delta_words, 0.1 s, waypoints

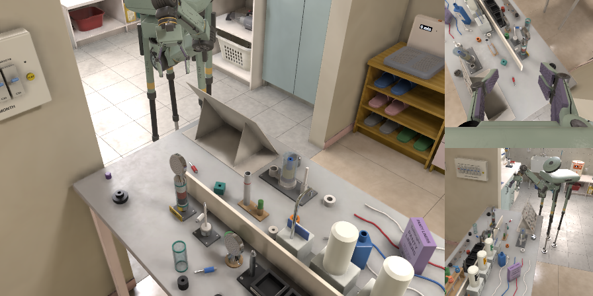R -168 647 1200, 13 76 -63, -98 0 -20, 78. Base. Camera 1944, -1 64 77, 100 1 0

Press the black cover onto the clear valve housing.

R right 0 tipaway 0 B498476493
